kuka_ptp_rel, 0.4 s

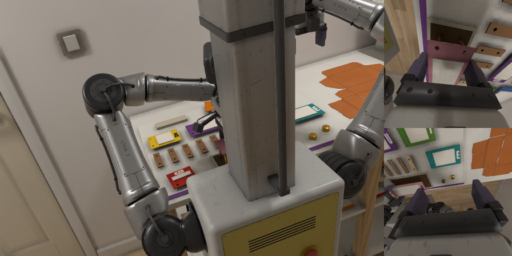R joints 164 49 -133 89 -48 110 -150, 402 -372 273, 0 0 -100, 0 -100 0, 94. L joints 136 11 -98 117 132 -74 6, 289 -42 85, -1 0 -100, 100 -1 -1, 79. Torso joints 87. Base. Camera -511 232 684, 83 -17 -53, -30 -94 -16

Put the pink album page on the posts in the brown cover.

L: PTP_REL {A1 -1.26, A2 -0.74, A3 -1.80, A4 2.06, A5 -2.40, A6 2.91, A7 1.48}
L: GRIP(71.3)
